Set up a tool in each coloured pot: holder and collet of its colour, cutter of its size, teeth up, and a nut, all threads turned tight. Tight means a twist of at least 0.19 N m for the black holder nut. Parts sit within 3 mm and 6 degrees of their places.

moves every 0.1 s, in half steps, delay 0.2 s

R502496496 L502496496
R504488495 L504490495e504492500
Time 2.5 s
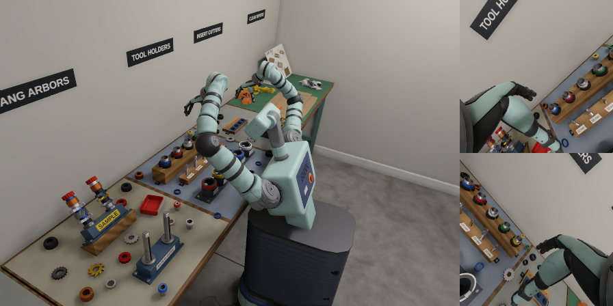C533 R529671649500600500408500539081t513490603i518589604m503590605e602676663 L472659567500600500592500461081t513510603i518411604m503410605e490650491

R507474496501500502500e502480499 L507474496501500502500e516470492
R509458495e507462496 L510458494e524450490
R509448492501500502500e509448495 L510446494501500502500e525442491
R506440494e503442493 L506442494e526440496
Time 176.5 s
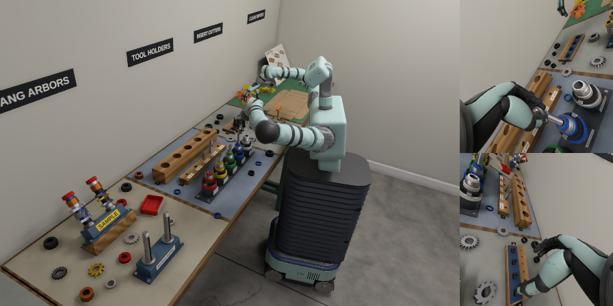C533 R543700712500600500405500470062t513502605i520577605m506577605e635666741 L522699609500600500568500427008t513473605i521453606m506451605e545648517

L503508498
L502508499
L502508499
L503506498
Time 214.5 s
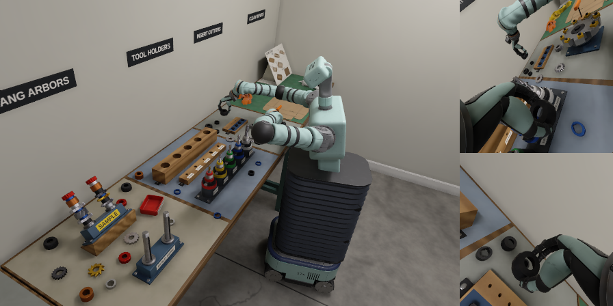C533 R502719707500600500409500541040t512511604i520565605m505561604e591690727 L548711609500600501558500419043t513489605i520433605m506433605e542651521

R520470403497464499500 L434468423500464500500
R523470404499464498500 L434466423498464501500
R523470404499464498500 L434466423498464501500
R521470405499464498500t503521497i498487498m501494499 L435466425498464501500
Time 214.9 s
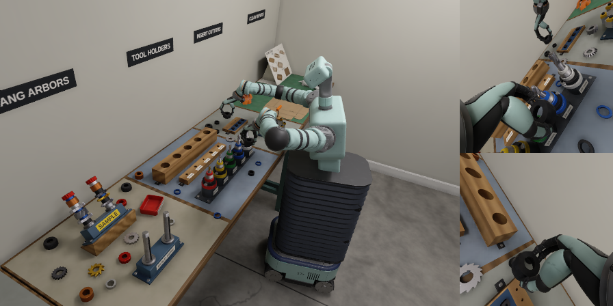C533 R507712684500600501401500511040t512511604i520565605m505561604e588689725 L531703590500600501580500440043t513489605i520433605m506433605e556647502

R520472403500462500500 L435466425498466501500
R521472405498464501500 L435466425498466501500
R522470406497464499500 L435468425498464501500
R522470406499464498500 L435470425498464501500
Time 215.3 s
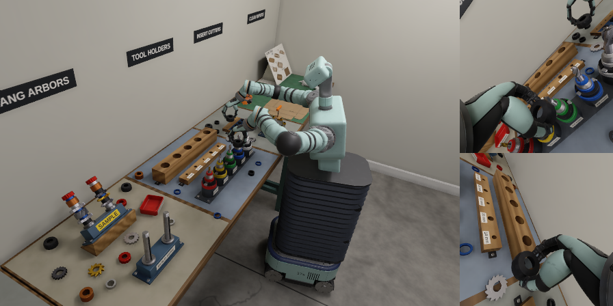C533 R511707665500600501401500486040t513511604i520566606m505562605e583688721 L519697576500600501592500460043t513489605i520433605m506433605e563647496

R522470406500464500500 L434472423498464501500
R522470406498464501500 L434478423498464501500e505496497
R522470406497464499500e460500447 L434492423498464501500
R520470407497464499500 L438504426498466501500t503479496
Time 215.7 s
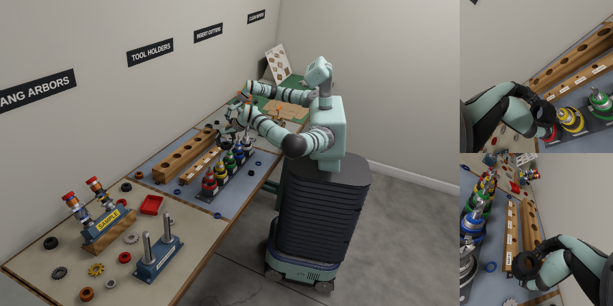C533 R516701642500600501410500457040t513511605i520566606m505562605e572684711 L502691557500600500599500490043t513489605i520433605m506433605e568647492

R522472409500464500500 L447526437498468501500
R522472409500466500500 L459544452499470503500
R522480414498468501500 L476548473499476503500
R520490422498470501500 L491542489498482501500
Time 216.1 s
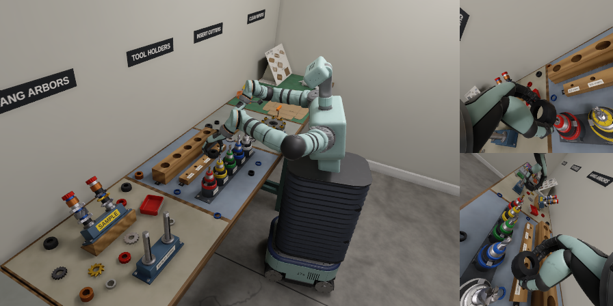C533 R520695621500600501425501434040t513511605i520566606m505562605e564682698 L490697543500600501599500514043t514489605i520433605m506434605e566649492

R515506448498476501500 L500524500
R510520475498484501500e496532474 Lt500478495
R506514491497492499500 L504496502
hold
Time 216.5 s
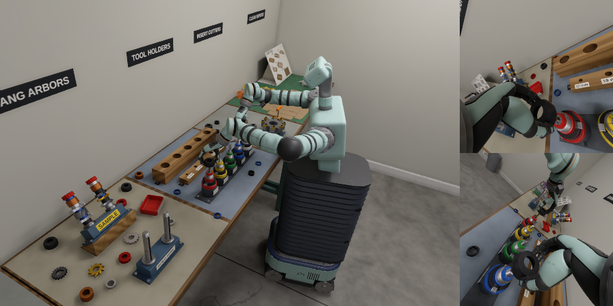C533 R522696609500600501438500422040t513511605i520566606m505562605e561682690 L488703541500600500598500522043t514489605i520433605m506434605e564650493

hold
hold
hold
hold
hold
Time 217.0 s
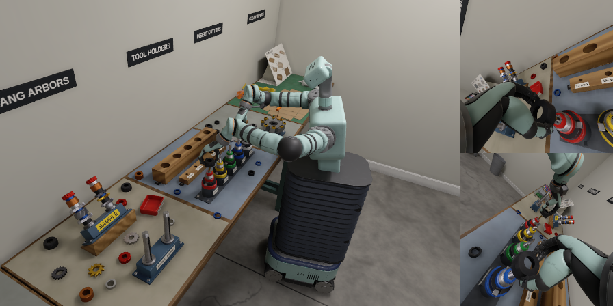C533 R523698608500600500439500421040t513511605i520566606m505562605e561686688 L488703541500600500598500522042t513488604i520433605m506433605e564650493

R503498505 L503496505
hold
R502496503 L503494505
R502496503
Rt501520496i498486497
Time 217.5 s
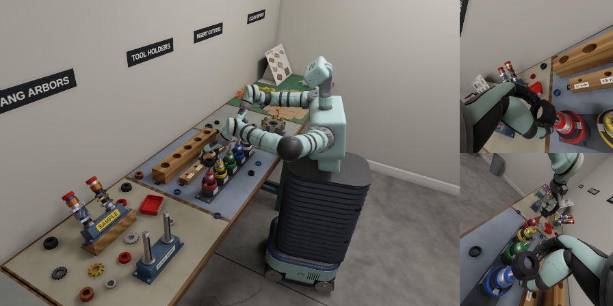C533 R523698608500600500439500421040t513511605i520566606m505562605e561686689 L488703542500600500598500522042t513488604i520433605m506433605e564650493

hold
R498502504498500497500
R489510509495500491500 L503496501
R491520508493500493500
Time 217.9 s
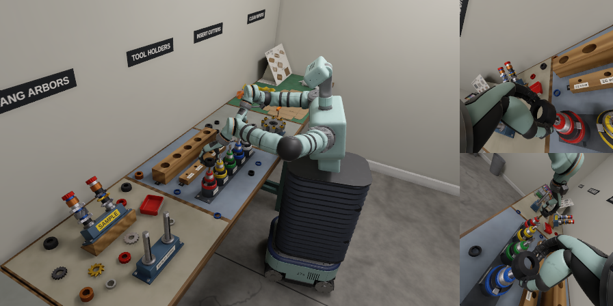C533 R522698609500600499439500421040t513511605i520566605m505562605e561686689 L488703542500600500598500522042t513488604i520433605m506433605e564650494

R496528505495500496500
R500534504498500497500
R504538502
R503538501497500499500
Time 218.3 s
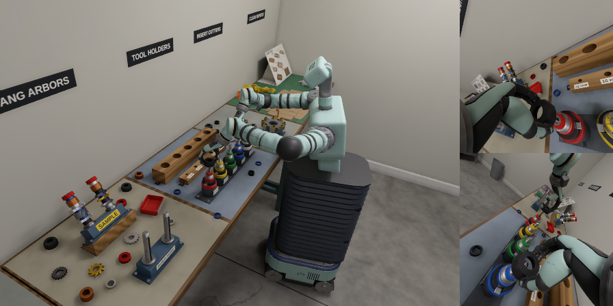C533 R520705610506600496439500421040t513511604i520566605m505562605e563692690 L488703542500600500598500522042t513488604i520433605m506433605e564650493

R503534501
R504526502500500500500
R504516502
R503510501
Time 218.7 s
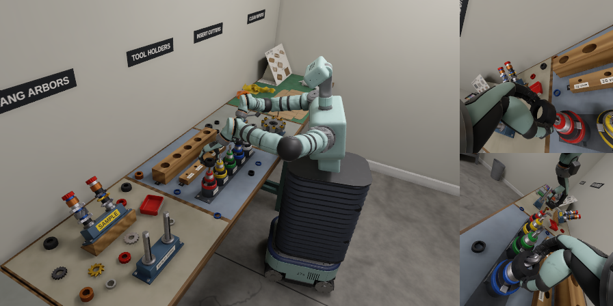C533 R521713610507600495439500420040t513511604i520566605m505562605e564697690 L488703542500600500598500522042t513488604i520433605m506433605e564650493

R503508501
R502504503
hold
R502496503
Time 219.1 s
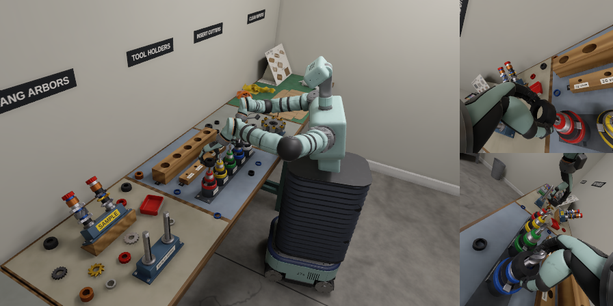C533 R521716609507600495439500420040t513511604i520566605m505562605e565699690 L488703542500600500598500522042t513488604i520433605m506433605e564650493

hold
hold
L504514502
L506534501
L504542502
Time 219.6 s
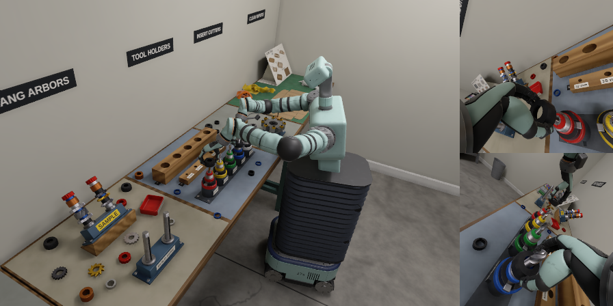C533 R521716610507600495439500420040t513511604i520566605m505562605e565700690 L488705542500600500598500522042t513488604i520433605m506433605e564651493

L504540502
L504530502
L504518502
L504512502e491500508
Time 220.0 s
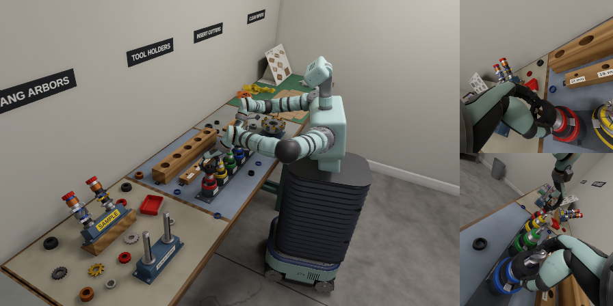C533 R521716610507600495439500420040t513511604i520566605m505562605e565700690 L488714542500600500598500522043t513488604i520433605m506433605e562653494

L503510501
hold
L502498503
hold
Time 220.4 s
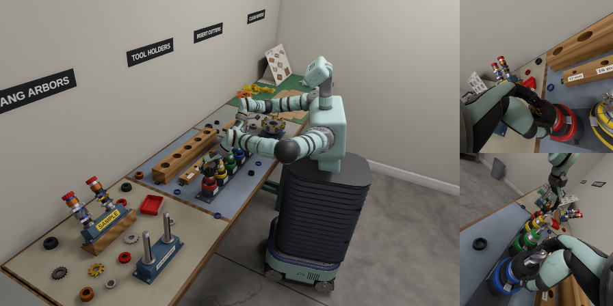C533 R521716610507600495439500420040t513511604i520566605m506562605e565700690 L488717542500600500598500522042t513488604i520433605m506433605e562653494

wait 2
R502496503500502500500 L504496502500502500500
R502496503500504500500 L504496502500504500500
R504496502500508500500 L504494502500508500500t500479496m500510497
R505496504500514500500 L504494502500514500500
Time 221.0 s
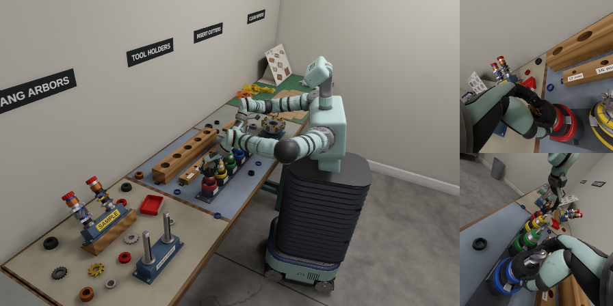C533 R521716610507600495439500421040t513511604i520566605m506562605e565700690 L488717542500600500598500521042t513488604i520433605m506433605e562654494

R503496505500526500500e503504501 L504496502500526500500
R506496506500540500500 L504496502500540500500
R509496506500568500500 L504496502500564500500
R510496508500594500500 L506496501500586500500
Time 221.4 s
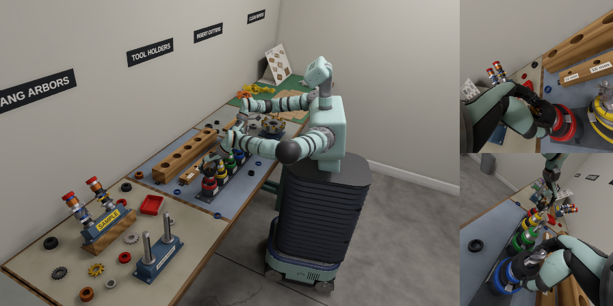C533 R521716610506600494427500432040t513511604i520566605m506562605e565699691 L488717542500600500600500505042t513488604i520433605m506433605e565654492

R510496505500602500500 L504496500500594500500
R512496504500602500500e471452452 L502496499500594500500
R513496502500604500500 L502496499501596502500
R512496500500602500500e471400433 L503494501503598501500
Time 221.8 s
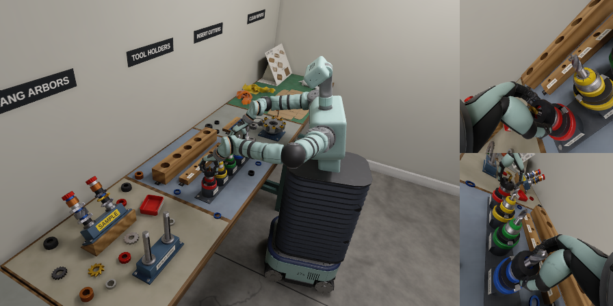C533 R522716611501600492400500493040t513511604i520566605m506562605e561690686 L489717542501600499584499445043t512488604i520433605m506433605e567656489

R507496500500566500500e485418453 L501494502502598499500
R504496502500526500500 L501494502500594500500
L502494503500562500500
R504496502 L503494505500524500500
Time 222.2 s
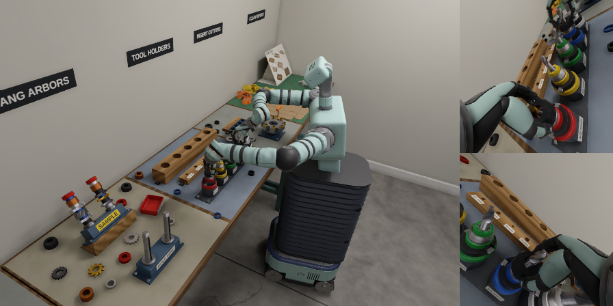C533 R523716611496600493413500550040t512511604i520566605m506562605e557675676 L488717541500600500525500403043t513488604i520433605m506433605e558662495

hold
L504494502
Rt501517498i498489499m500496499 L504496502t501483497i499509499m500508498
R503498501500498500500t500506500i499496500m500498500 L504496502500498500500t500493500i500503500m500503500
R501498497503494498500t500499500i500501500m500501500 L504496502500496500500t500501500i500499500m500499500e496514500
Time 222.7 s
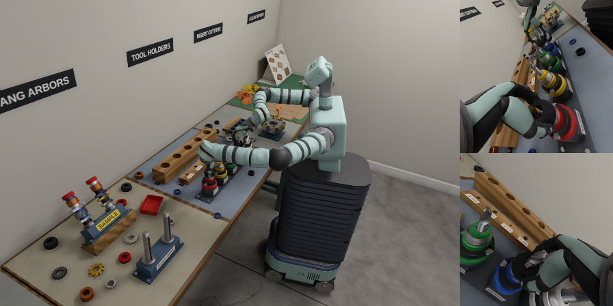C533 R523716611496600493414500551040t512511604i520566605m506562605e557674676 L488717542500600500507500400043t513488604i520434605m506433605e556663496

R501500494507486496500t500499500m500501500 L502498503500486500500t500501500e501516494
R500502493508472498500t500499500i500502500m500502500 L501500502500470500500t500501500i500498500m500498500
R499504491508440498500t500498500i500502500m500502500 L503500501500444500500t501501500i500497500m500497500
R500500493506410499500t500495500i500505500m500505500 L503496501500420500500t501504500i500495500m500495500
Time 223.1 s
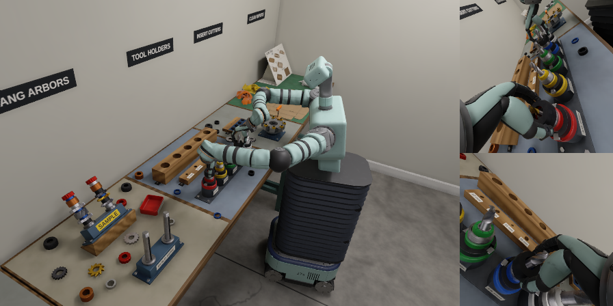C533 R523717610498600496410500543044t512509604i520568605m505564605e557678676 L488718542500600500515500401047t513492604i520432605m506432605e558665494

R503500498504398500500t501496500i500506500m500507500 L506494501500408500500t500503500
R504498502501394502500t501498500i500503500m500507499 L506494501500406500500t500502500i500498500m500498500
R502498503498394501500t501501500 L504496502500404500500
R499498503498394501500i500499500m500501500 L501498502501404502500t500499500
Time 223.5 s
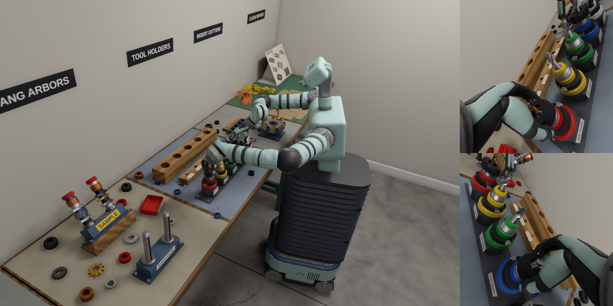C533 R523718608501600500401501488053t512506604i520572605m505570606e560691683 L488718542501600500562499422053t513494605i520428605m506428605e565660490

R501498502500392500500i500499500m500499500 L499498503499404503500e482486516
R501498502500392500500 L498496501498404501500
R501496502498394501500e495508473 L500494500498402501500
R503496501498394501500m500499500 L502496499498402501500
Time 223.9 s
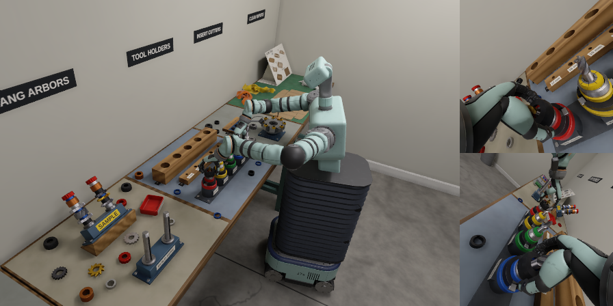C533 R523718609500600501449501414054t513506604i520573605m505573605e565699689 L489718542501600500600499492054t513494605i520428605m506428605e565655491

R503496501500394500500 L500496500498404501500
R501496502500394500500 L501496502497404499500
R503496501500394500500 L503496501499404498500e441482576
R504496500500400500500 L503494501497408499500
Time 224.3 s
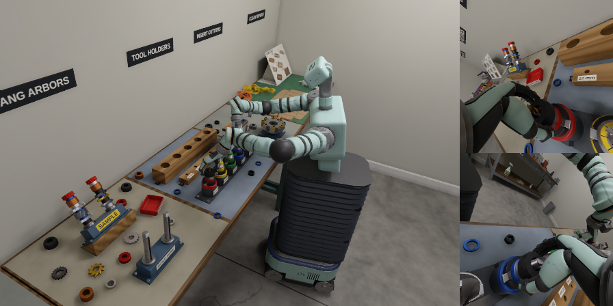C533 R523718609500600500517500402054t513506604i520572605m505573605e562697682 L488718542500600501585500553053t513494605i520428605m506428605e556655498

R506496501498436501500 L503492501497440499500
R504496502 L504494502497478499500
R504496502501496502500
hold
